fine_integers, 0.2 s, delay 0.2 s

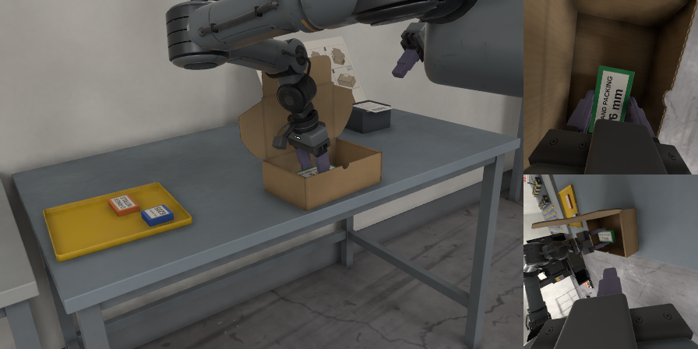R 480 -258 1026, -3 77 -64, 3 -64 -77, 0. L 479 15 831, 5 -26 -96, -100 -4 -4, 54. Base. Camera -378 683 1264, 79 -48 -37, -54 -84 -6
47987,-25832,102624,-22676,-501,245,0,47931,1476,83117,21390,-20589,3233,5405,0,0,0

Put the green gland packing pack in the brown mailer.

47999,-25841,102628,-22674,-499,242,28,47970,1585,80034,21433,-20555,3302,5149,5,-14,-4
